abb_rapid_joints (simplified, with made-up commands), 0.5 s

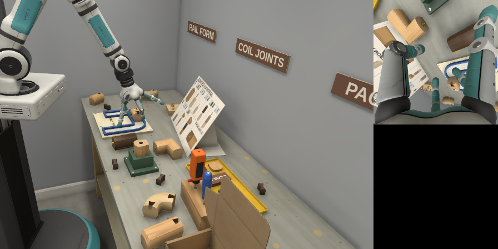R joints -21 20 131 -5 11 -94, 496 161 955, 29 9 -95, -48 88 -6, 81, tips 0 -48 146, 106 -35 135, 29 39 146, -28 39 146, -112 -37 129. Torso joints 744. Base. Camera 639 -1047 1520, 6 89 -45, 100 -3 7
MoveAbsJ [-20.7,19.8,131.1,-5.2,11.2,-93.6], v10, fine, tool0;
g_MoveTo 80.7;
Set_thumb [0.0,-48.4,146.4];
Set_index [106.5,-34.8,134.8];
Set_middle [28.8,39.3,146.5];
Set_ring [-28.1,38.8,146.3];
Set_little [-112.1,-36.6,129.4];
Set_torso [743.6];
Set_base [0.0,0.0,0.0];

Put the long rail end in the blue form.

MoveAbsJ [-3.5,18.9,131.0,-5.8,11.1,-68.0], v300, fine, tool0;
Set_thumb [0.0,-48.1,146.4];
Set_index [109.7,-35.9,131.8];
Set_middle [28.5,39.1,146.5];
Set_ring [-27.5,38.0,146.2];
Set_little [-111.6,-36.8,129.9];
